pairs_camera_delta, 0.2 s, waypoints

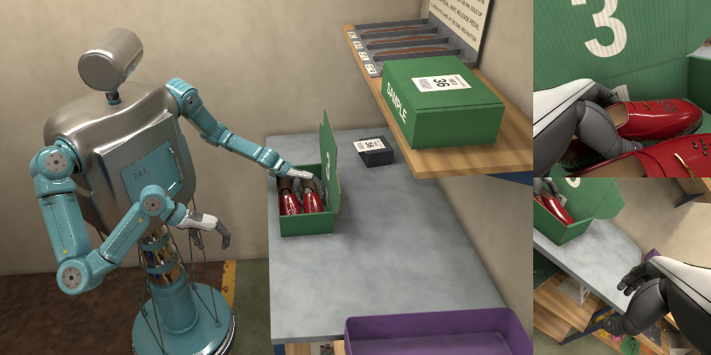R -155 190 1207, 19 79 58, 98 -14 -13, 51, tips 15 13 124, 21 80 125, 4 80 125. L 168 80 1579, 33 94 10, -94 33 5, 59, tips 15 -10 124, 21 -84 126, 4 -84 125. Base. Camera 1901, -8 -80 -60

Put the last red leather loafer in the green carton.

R: position x=+0 y=+1 z=+0 grip=-1 thumb thumb_x=+0 thumb_y=+0 thumb_z=+0 index index_x=+0 index_y=+0 index_z=-1 middle middle_x=+0 middle_y=+0 middle_z=+0 | L: position x=+0 y=+0 z=+0 rotation rx=-0.3 ry=+0.6 rz=+0.2 grip=-3 thumb thumb_x=+1 thumb_y=-2 thumb_z=+0 index index_x=+0 index_y=+1 index_z=+0 middle middle_x=+0 middle_y=+2 middle_z=+0 | base forward=+0 left=+1 turn_left=+0.0
